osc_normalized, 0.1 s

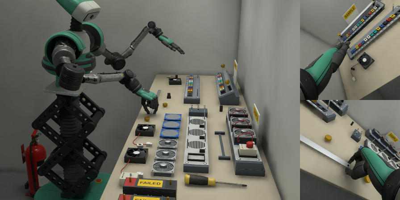R 463 -196 875, 9 4 -99, 100 -1 9, 7, tips 15 32 123, 15 63 125, 7 45 63, -10 43 56, -22 42 51. L 501 441 1036, 1 0 -100, -99 14 -1, 29, tips 55 -104 74, 27 -143 97, 4 -153 102, -17 -145 98, -40 -123 85. Base. Camera 652 -1946 1509, -11 95 -31, 99 11 -1

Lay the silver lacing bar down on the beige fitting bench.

[0.001, -0.002, 0.004, 0.000, 0.000, 0.000, 0.63, 0.003, -0.037, 0.001, 0.000, 0.030, 0.001, 0.000, 0.006, 0.017, 0.002, 0.001, 0.014, 0.001, -0.013, 0.013, 0.000, 0.000, 0.000, 0.000, 0.000, 0.000, 0.39, 0.000, 0.000, 0.000, 0.000, 0.000, 0.000, 0.000, 0.000, 0.000, 0.000, 0.000, 0.000, 0.000, 0.000, 0.000, 0.000, 0.000, 0.000]
